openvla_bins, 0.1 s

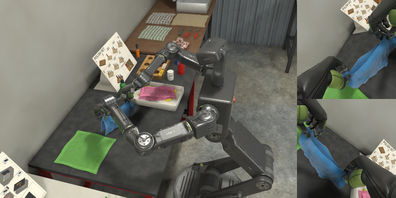R -124 14 1751, 2 77 64, -90 -27 35, 3, tips 13 42 123, 18 59 125, 4 60 125, -13 54 121, -27 56 109. L -249 108 1639, 2 77 64, 61 50 -62, 1, tips 18 -44 122, 21 -60 126, 4 -59 124, -13 -55 122, -28 -57 109. Base. Camera 1206, -6 -79 -61

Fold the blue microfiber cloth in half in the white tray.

135 131 122 129 133 133 0 128 128 128 128 128 128 128 128 128 128 128 128 128 128 128 131 129 126 129 133 132 0 128 128 128 128 128 128 128 128 128 128 129 128 128 128 128 128 128 128
